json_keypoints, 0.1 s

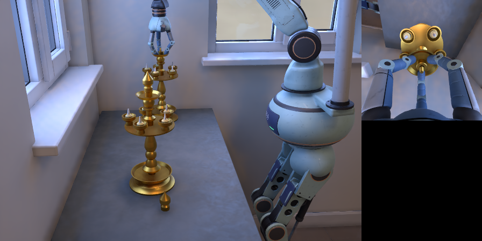R 529 -210 312, 0 -2 -100, 94 -35 0, 31, tips 0 -23 146, 19 11 146, -22 12 146. Base. Camera 526 1345 648, -5 -92 -39, -100 5 -1
{"arm": {"points": [529.8, -208.1, 432.1, 505.6, -201.1, 312.1, 553.0, -219.0, 312.2], "thumb": [0.0, -22.9, 145.9], "index": [19.2, 10.6, 145.6], "middle": [-22.4, 11.8, 146.2]}, "base": [0.0, 0.0, 0.000]}

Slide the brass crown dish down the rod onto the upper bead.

{"arm": {"points": [529.8, -208.5, 432.1, 502.8, -200.3, 312.1, 555.9, -220.5, 312.2], "thumb": [0.0, -26.1, 146.8], "index": [21.4, 12.8, 146.6], "middle": [-24.1, 13.7, 146.2]}, "base": [0.0, -0.1, 0.000]}
